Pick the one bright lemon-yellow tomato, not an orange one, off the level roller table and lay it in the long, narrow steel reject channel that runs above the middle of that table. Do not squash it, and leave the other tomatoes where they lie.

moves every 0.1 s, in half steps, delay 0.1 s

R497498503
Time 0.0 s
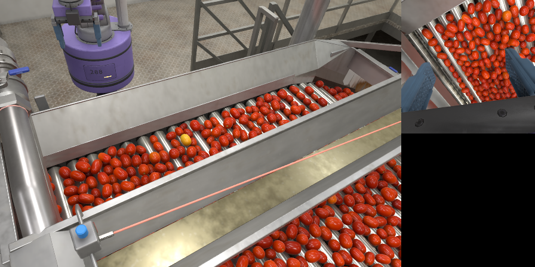C548 R425632451500600499597500523094e412573507

B500504503
R498498501 B501515512
B501529523
B501543533
B501553541
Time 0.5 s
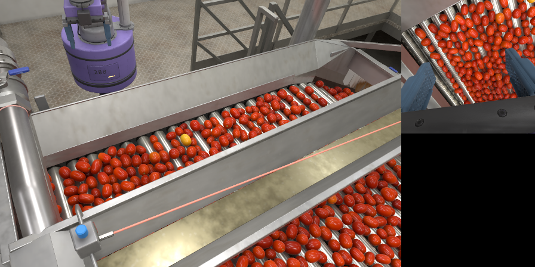C548 R442632455501600500596499529094e428573511

B502559547
B502560548
B501557546
R487496499 B501550542
B501541534
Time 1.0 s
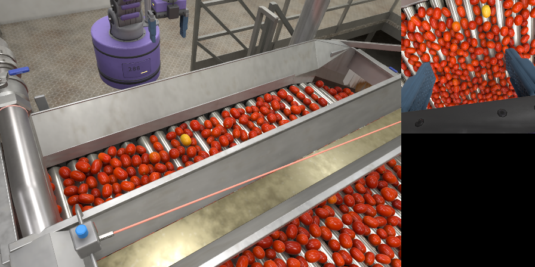C548 R498632475499600499589501545094e471573526

B501529524
B500515513
hold
hold
hold
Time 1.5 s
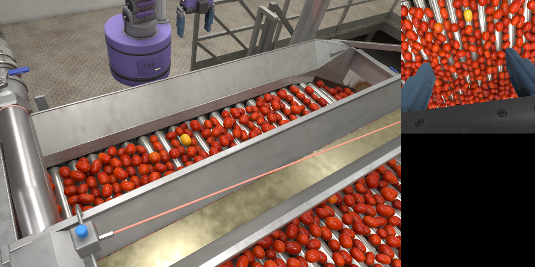C548 R509632481500600499587500549094e479573530

hold
hold
hold
hold
hold
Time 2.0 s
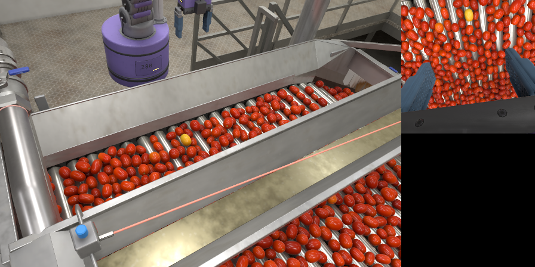C548 R510632481500600499587500549094e481573531

hold
R496500502500500500464 B500500500
R496516502
R496536502
R496560502
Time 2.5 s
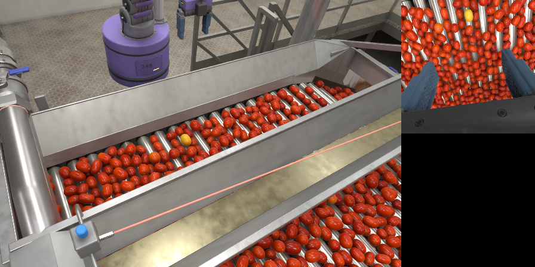C548 R510636481500600499587501549076e481574531

R496576500
R496588502
R496596502499502498500
R496600502
R496600500
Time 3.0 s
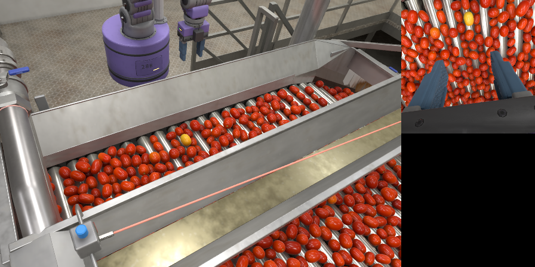C548 R510661481500600500587500548058e480580529

R496600500
R496600502500502500500
R496600502
R496600502
R496600502
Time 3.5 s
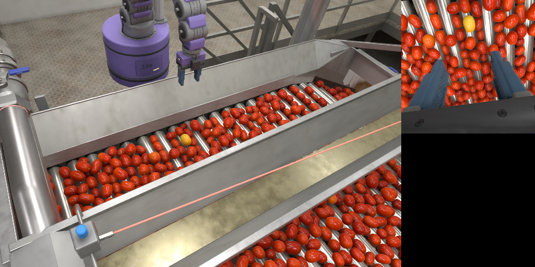C548 R509690481500600500588500548058e483593522

R496600502499502498500
R495602502
R497598499
R497598499
R496602502
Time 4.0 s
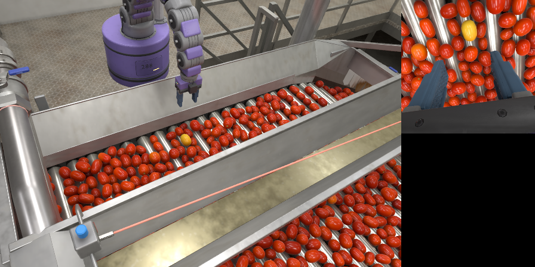C548 R509718481500600500588500547058e487610513

R496600502
R496600502500502500500
R498592501
R498582501
R498570501
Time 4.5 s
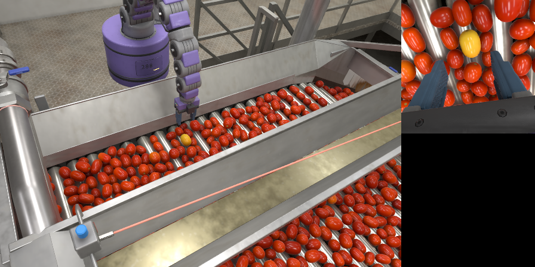C548 R509744481500600501589500546058e492630506

R498558501
R496546502
R498530501
R498514501
hold
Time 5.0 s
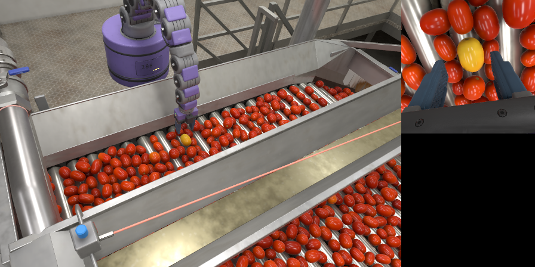C548 R509756481500600500589500546058e494639503

hold
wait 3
R496494502
hold
hold
hold
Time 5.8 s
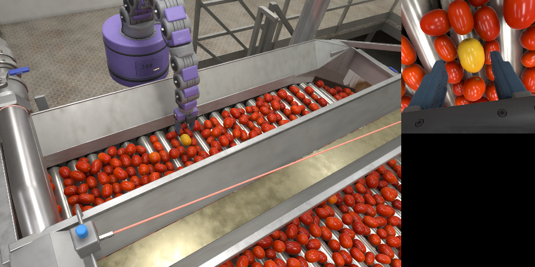C548 R509756481500600500589500546058e494639503

R505508491500498500500
R512522484498496501500
R512536484498496501500
R509544490499496498500
R504544494499496498500
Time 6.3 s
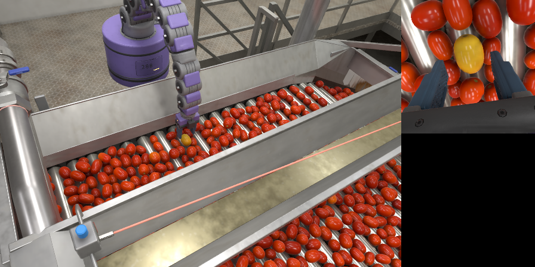C548 R511763478500600500587500549058e497647501

R499542498
R498532501
R498518501
hold
R498498501
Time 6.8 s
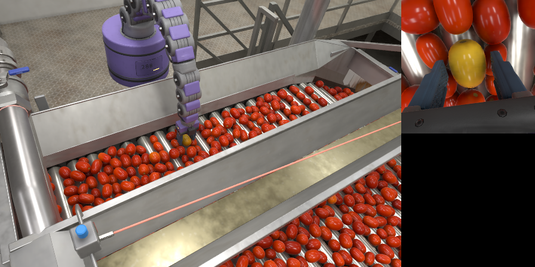C548 R511771477500600500587500550058e498654499

R498496501500500500497
hold
R498498501500500500497
hold
R498496501500500500497
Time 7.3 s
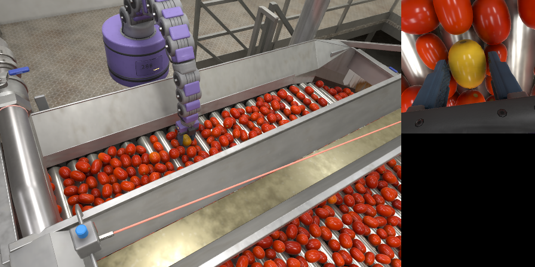C548 R511771477500600500587500550052e498654499

R498496501
R498498501499500498497
hold
R498496501500500500497
hold
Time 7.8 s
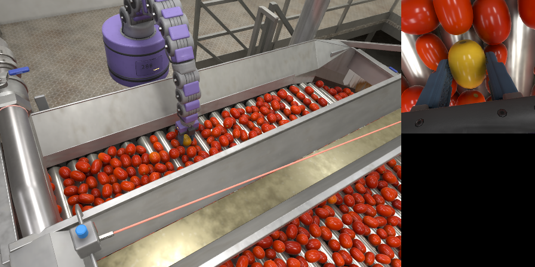C548 R511771477500600500587500550045e498654499

R498496501500500500497
R498498501500500500497
R498498501500500500497
hold
R498496501500500500497
R498494501
R498486501e502494499
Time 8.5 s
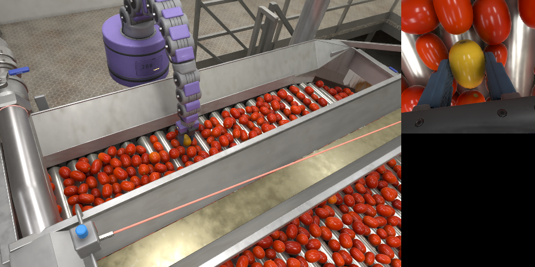C548 R511771477500600500587500550044e498654499

R498472501500500500497e500480500
R499456503e503464501
R498446501e503452501
R498440501e503448501
R498446501e502452499
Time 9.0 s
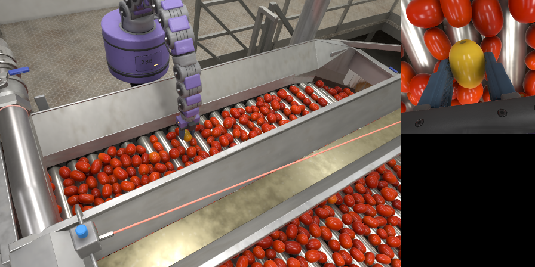C548 R511760477500600500587500550043e497643500

R498452501e505458498
R498464501e505468498
R499480503e505486498
Re502500499
hold
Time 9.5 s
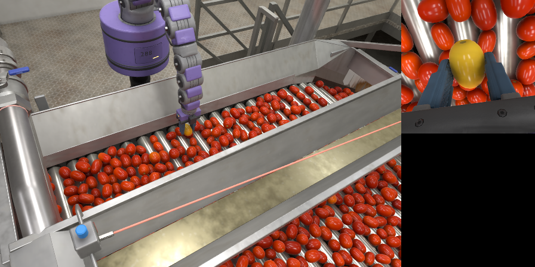C548 R512753477500600500587500550043e498636500

hold
hold
R498474501
R500450500
R499426498
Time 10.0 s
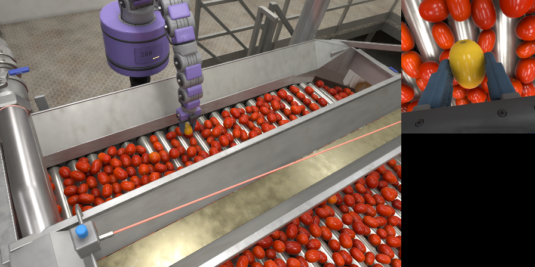C548 R512748477500600500587500550043e497631500

R501412497497502499500
R508398492494500496500
R512390488488500492500
R516390482482500488500
R521392478476500486500
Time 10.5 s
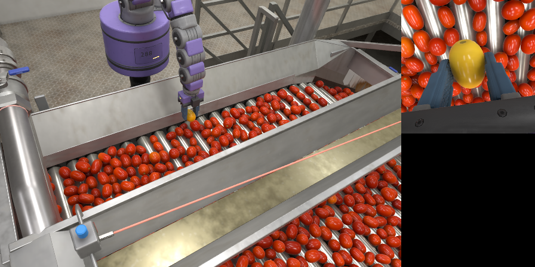C548 R514721474505599491587500549043e492608507

R525394472474500485500
R528396466470500482500
R533398461470498481500
R534404459470498481500
R535408452470500481500
